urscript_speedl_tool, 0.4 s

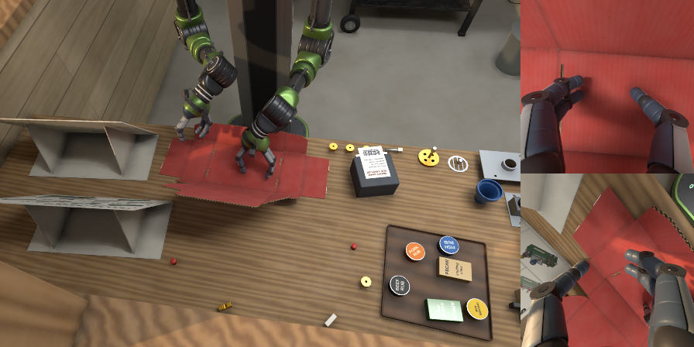R -266 954 714, -31 92 -25, 69 39 61, 50, tips 0 -34 145, 12 33 146, -12 33 147. L -60 1034 619, -4 91 -42, -98 5 20, 66, tips 0 42 146, 12 -41 146, -12 -41 147. Base. Camera 1057, -4 86 51, 100 4 0

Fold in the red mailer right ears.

speedl(in_tool([-0.079, -0.154, 0.152, -0.94, -0.09, 0.15]), a=5) # right
rq_move(154) # right
set_thumb([0.000, 0.000, 0.000]) # right
set_index([0.000, 0.000, 0.000]) # right
set_middle([0.000, 0.000, 0.000]) # right
speedl(in_tool([0.001, 0.000, 0.001, 0.00, 0.00, 0.00]), a=5) # left
rq_move(112) # left
set_thumb([0.000, 0.000, 0.000]) # left
set_index([0.000, 0.000, 0.000]) # left
set_middle([0.000, 0.000, 0.000]) # left
set_base([0.000, 0.000, 0.000])
